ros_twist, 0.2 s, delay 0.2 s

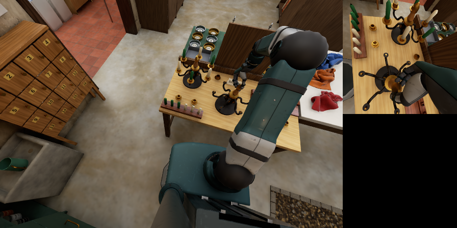R 562 -134 237, -53 -29 -80, 70 38 -60, 26, tips 16 27 124, 24 67 125, 6 68 124. Base. Camera 0 184 886, 43 7 -90, 17 -98 0

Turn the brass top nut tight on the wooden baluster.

twist: {linear: {x: -0.002, y: -0.004, z: -0.002}, angular: {x: -0.03, y: -0.03, z: -2.16}}
gripper: {position: 0.011}
thumb: {thumb_x: -0.005, thumb_y: 0.006, thumb_z: 0.000}
index: {index_x: 0.000, index_y: 0.000, index_z: 0.000}
middle: {middle_x: 0.005, middle_y: 0.006, middle_z: 0.008}
cmd_vel: {linear: {x: 0.000, y: 0.000}, angular: {z: 0.00}}
